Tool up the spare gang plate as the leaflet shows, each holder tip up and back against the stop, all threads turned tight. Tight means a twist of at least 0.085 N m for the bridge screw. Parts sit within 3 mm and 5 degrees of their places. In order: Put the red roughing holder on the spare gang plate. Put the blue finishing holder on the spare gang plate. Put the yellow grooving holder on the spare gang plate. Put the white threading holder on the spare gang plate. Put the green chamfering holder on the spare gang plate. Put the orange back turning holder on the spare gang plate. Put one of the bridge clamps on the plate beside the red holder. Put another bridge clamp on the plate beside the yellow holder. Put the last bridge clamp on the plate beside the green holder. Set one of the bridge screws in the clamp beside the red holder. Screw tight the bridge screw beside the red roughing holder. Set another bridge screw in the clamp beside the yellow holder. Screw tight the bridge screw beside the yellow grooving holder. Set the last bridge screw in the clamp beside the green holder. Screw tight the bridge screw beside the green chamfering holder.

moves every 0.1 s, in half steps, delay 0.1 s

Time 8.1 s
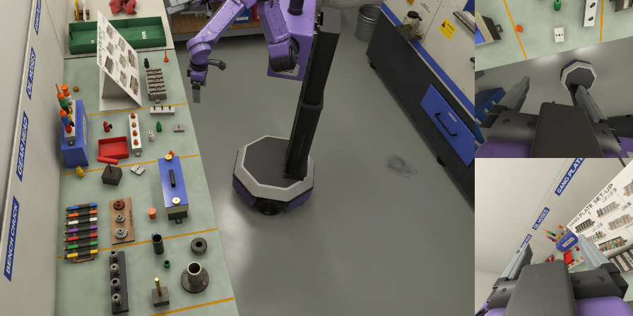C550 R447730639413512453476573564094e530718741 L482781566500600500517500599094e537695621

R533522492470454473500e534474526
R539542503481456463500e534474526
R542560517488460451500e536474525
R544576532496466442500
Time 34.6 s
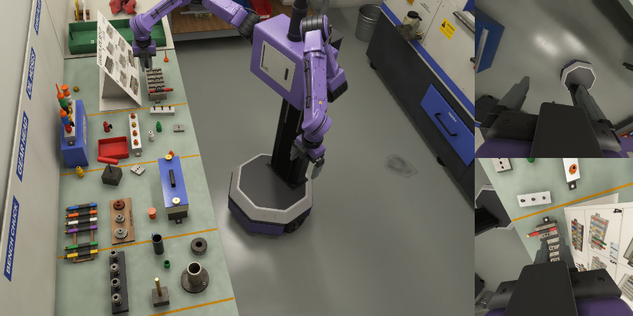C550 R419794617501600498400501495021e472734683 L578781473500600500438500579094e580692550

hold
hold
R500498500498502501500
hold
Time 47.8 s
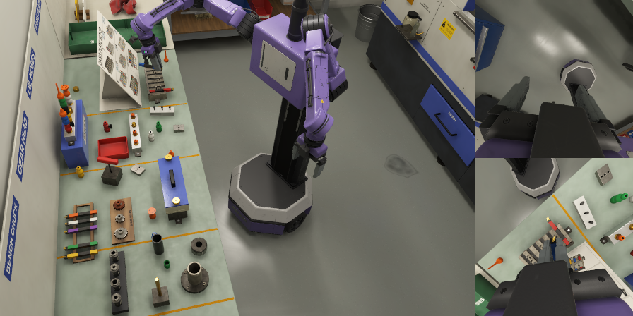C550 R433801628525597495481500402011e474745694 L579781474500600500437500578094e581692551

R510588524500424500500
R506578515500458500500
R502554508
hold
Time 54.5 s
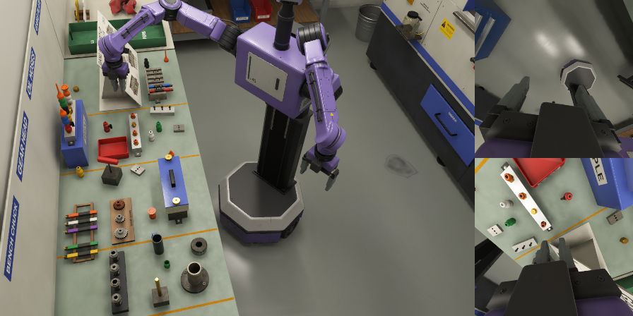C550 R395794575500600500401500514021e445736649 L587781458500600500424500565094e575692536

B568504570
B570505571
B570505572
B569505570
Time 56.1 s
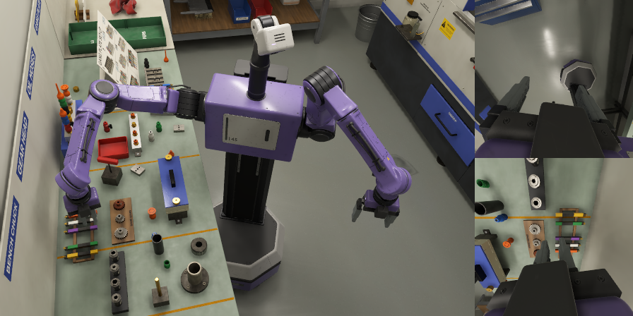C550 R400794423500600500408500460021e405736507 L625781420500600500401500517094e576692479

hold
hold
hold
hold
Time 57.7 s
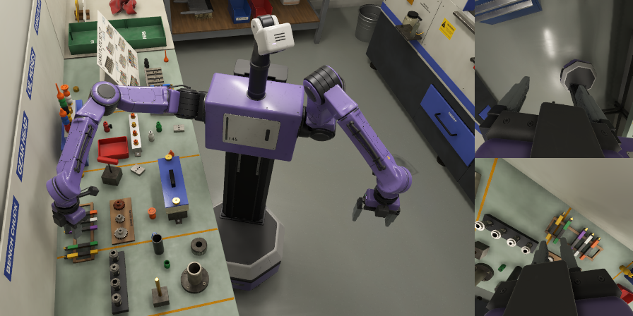C550 R387802414490599489422499563026e407735502 L626781421500600500401500517094e576692479

R472592491488622516500e528496442
R482592497492588514500
R490586499
R496560500
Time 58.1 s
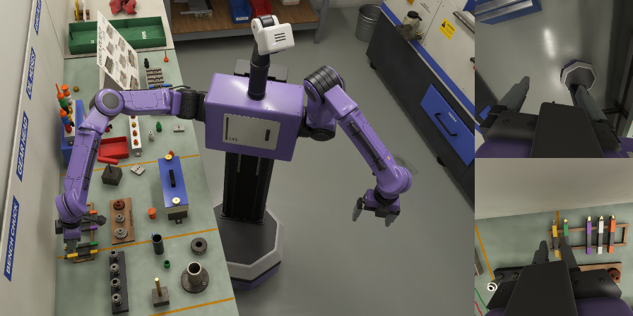C550 R383816412476597494473499596026e411734494 L626781420500600500401500517094e576692479

hold
R501512502
hold
hold
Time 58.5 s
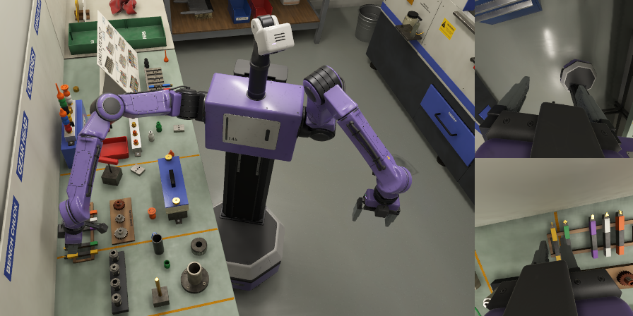C550 R382822412474597494478500598026e412736491 L626781421500600500401500517094e576692479

hold
hold
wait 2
R487516498
R475532494
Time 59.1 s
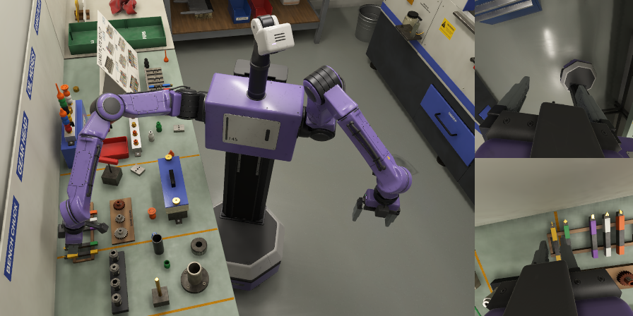C550 R383822412474597494478500597026e412736491 L626781421500600500401500517094e576692479

R465554492
R464566491
R474566495
R485554497500500500500
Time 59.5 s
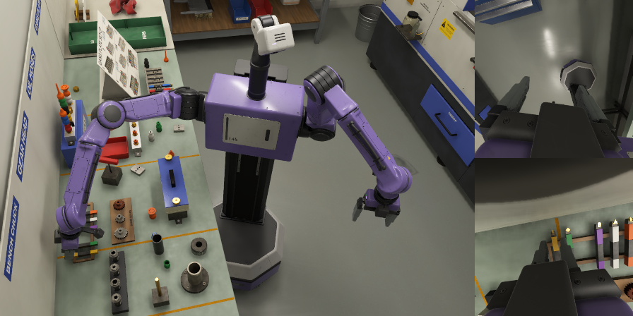C550 R378830411475597495478500597026e412740488 L626781421500600500401500517094e576692479

R496534500
hold
hold
hold
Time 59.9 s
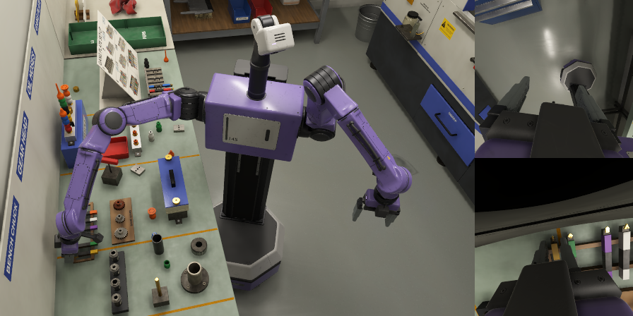C550 R377835411475597495478500597026e413744485 L626781421500600500401500517094e576692479

hold
R500500500500500500474
hold
hold
hold
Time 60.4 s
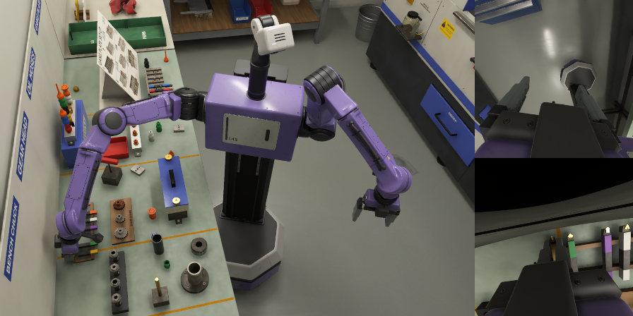C550 R377835411475597495478500597011e413744485 L626781421500600500401500517094e576692479

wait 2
R500470500e494492513
R500436500
R500400500500496500500
R502380499500486500500
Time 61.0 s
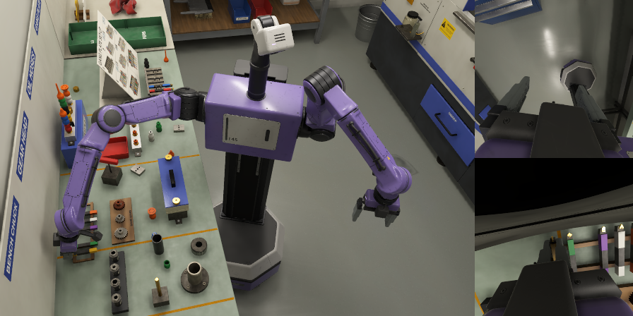C550 R376830410475597494477500597011e412743486 L626781420500600500401500517094e576692479

R507380500500452500500e480462553
R513388499502416499500e471478570
R523400500502388499500e465496578
R532412502500376500500
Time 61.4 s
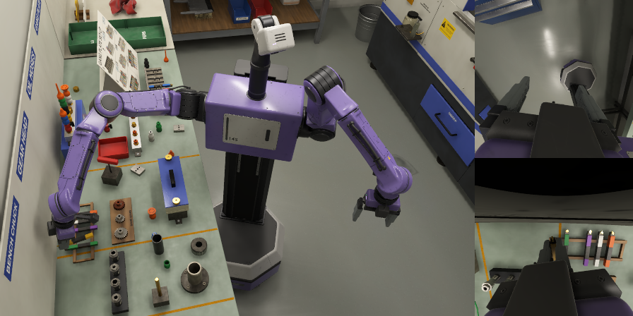C550 R378812410477597488451500587011e410736494 L626781420500600500401500517094e576692479

R542422505500372500500
R554432510500370500500
R568444513500370500500
R577454517500370500500
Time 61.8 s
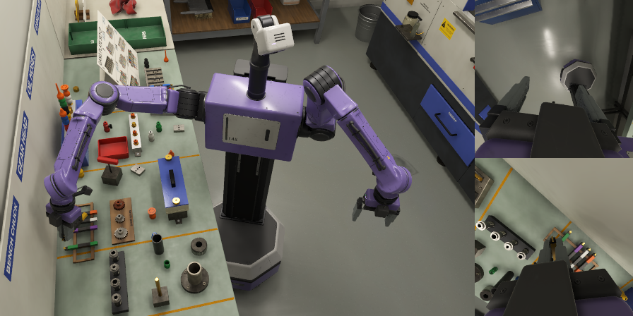C550 R384800411490597476406499535011e405737506 L626781421500600500401500517094e576692479

R588466523500370500500e487522529
R595476528502370499500e490522522
R604486532502370499500
R611492535501370497500
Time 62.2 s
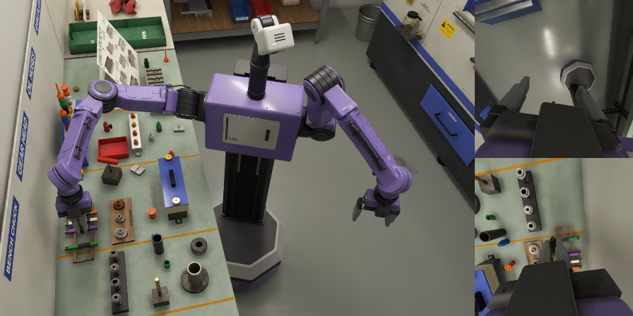C550 R398794415508597476406499465011e403740511 L626781421500600500401500517094e576692479

R608498534501380497500
R595498532501394497500
R567500523502428499500
R536500514502460499500
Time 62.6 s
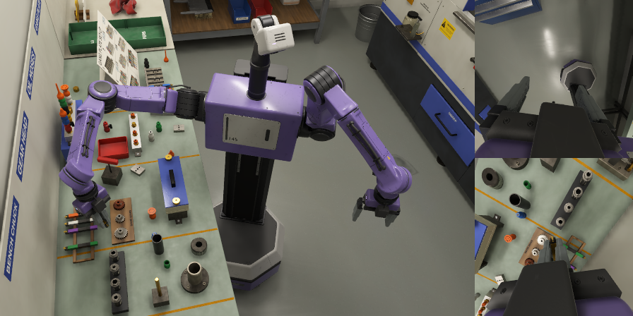C550 R414793420521597486446500416011e402742512 L626781421500600500401500517094e576692479

hold
hold
hold
hold
B498500498
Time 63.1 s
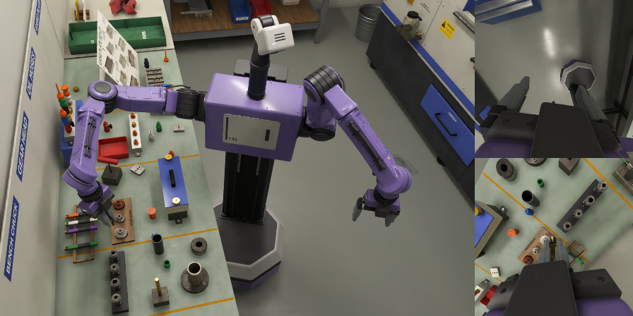C550 R417794421524597489456500410011e402741511 L626781421500600500401500517094e576692479

B492500490
B483500479
R499498505498500501500 B474501467
R497496511 L498494508 B466501457
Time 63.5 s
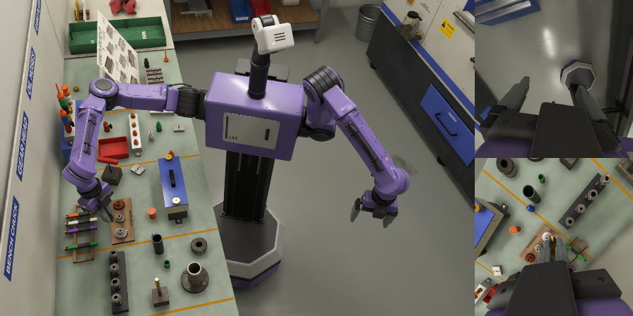C550 R415794427523597489453501412011e403741518 L623782420500600501402500520094e575692481

B459502448
L499498503 B452502441
B446503433
R502496503 L501500502 B442504427
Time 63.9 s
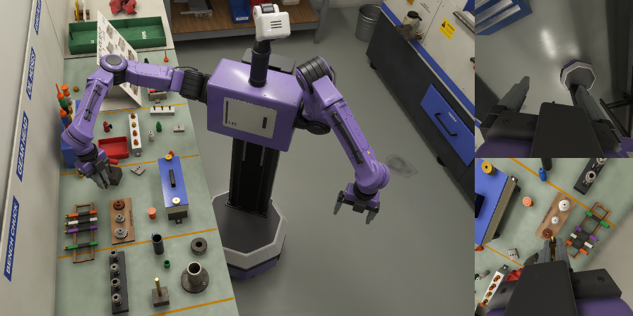C550 R404794463521597485440500420011e406742555 L609781425500600500406500534094e571692492

R501496506 B439504422
B437505421
B436505420
B437505420
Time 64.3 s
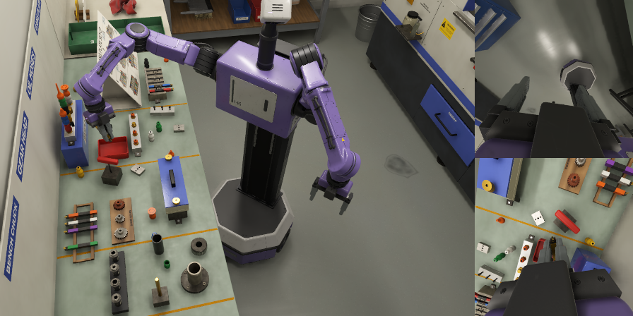C550 R399794520517597480424500435011e421742608 L590781436500600500416500554094e568692510

B440504425
B443504428
B447504434
B453503441
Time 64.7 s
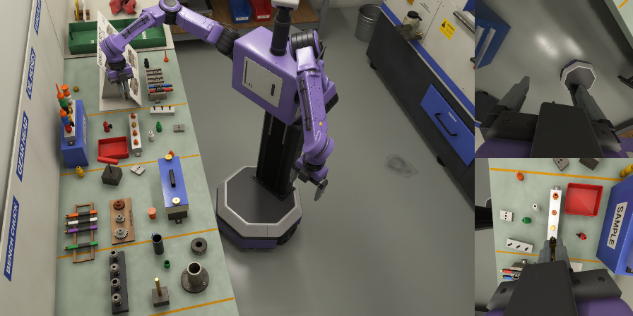C550 R407794576512597477411500454011e449742657 L574781452500600500430500572094e569692528

B460502450
R500500493 B467502459
L501504495 B475502469
B484501481
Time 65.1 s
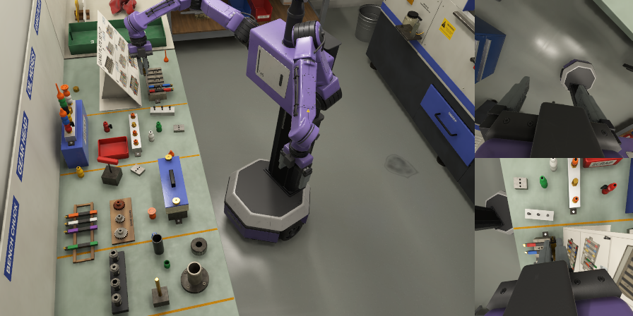C550 R420794613508597475405500469011e474742687 L565781464500600500443500582094e572692540

hold
R496500493 L499502494
hold
hold
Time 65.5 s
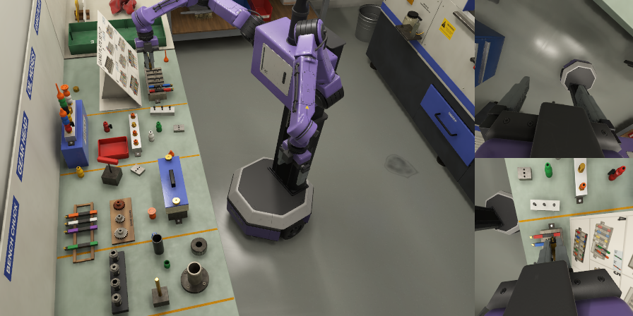C550 R424794620507597475404500471011e480742692 L565781467500600500445500584094e574692542

R501498502
hold
hold
hold
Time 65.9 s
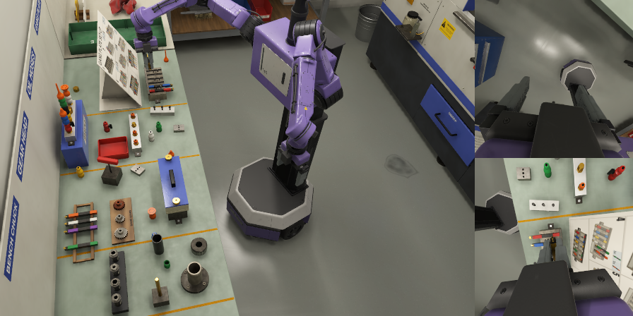C550 R423794620507597475404500472011e480741692 L564781466500600500445500584094e573692542

hold
hold
hold
R511500519500474500500
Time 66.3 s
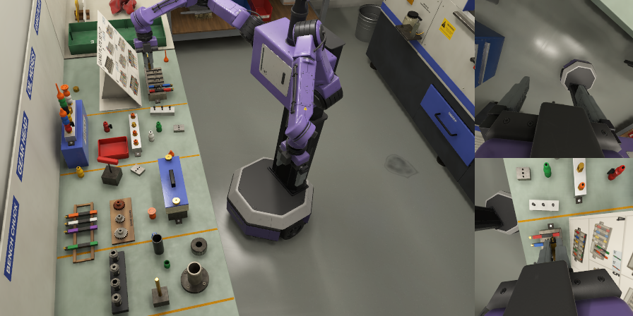C550 R423794620507597475404500472011e480741692 L564781466500600500445500584094e573692542

R519502537500446500500
R529508553500414500500
R532514562500396500500
R533524564500384500500
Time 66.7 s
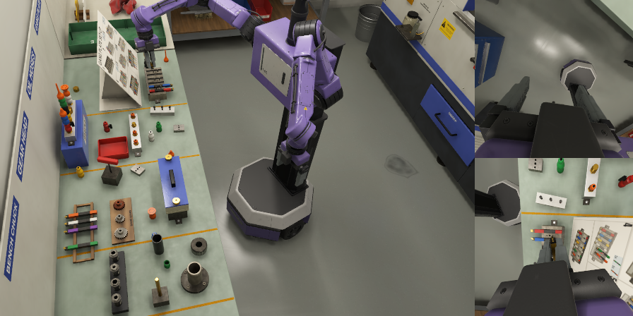C550 R425794624512597477413500451011e481743693 L564781466500600500445500584094e573692542

R531534561500380500500
R526546552502378499500
R520556546502378499500
R515568538502384499500
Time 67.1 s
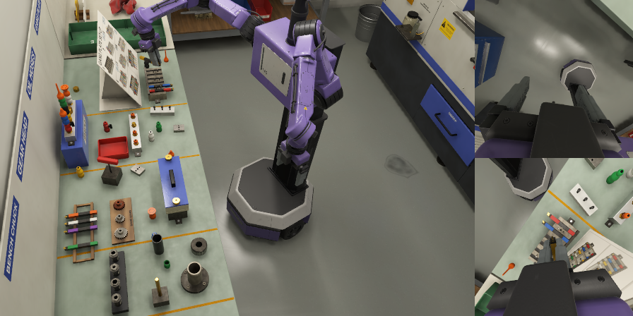C550 R430799634523597489460499408011e481745695 L564781466500600500445500584094e573692542

R511578531500398500500
R507578519500430500500
R504570511e495524499
R503548505
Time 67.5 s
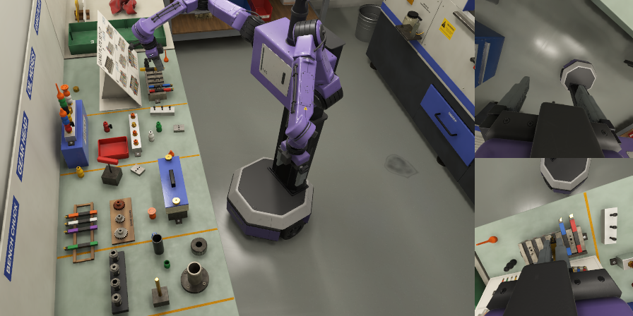C550 R432811639526596504516500401011e479748693 L564781466500600500445500584094e573692542

hold
R502510499498498501500
hold
R500500500
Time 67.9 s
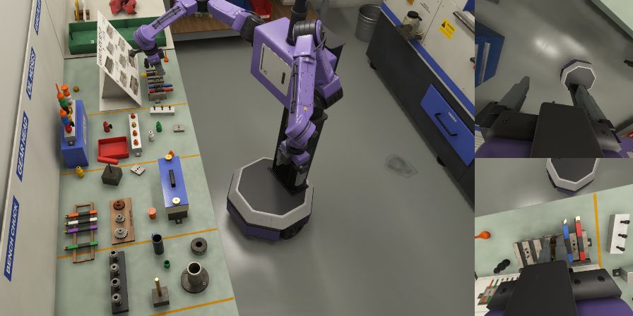C550 R433817640526597506522500403011e479750693 L564781466500600500445500584094e573692542

hold
hold
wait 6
R518512503
R536526509499500503500
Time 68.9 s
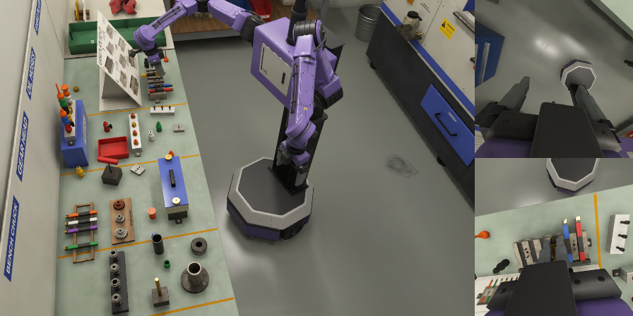C550 R433817640525597506523500403011e479750693 L564781466500600500445500584094e573692542

R544544511
R539552512
R526550508
R514542504
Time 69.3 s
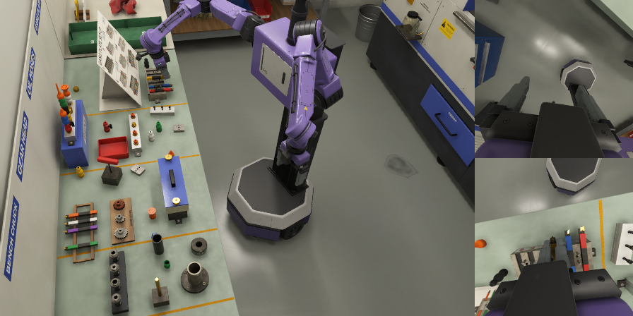C550 R439824641524597506523500403011e482753697 L564781466500600500445500584094e573692542

R504530500
R502522499
R497512499
R495506499
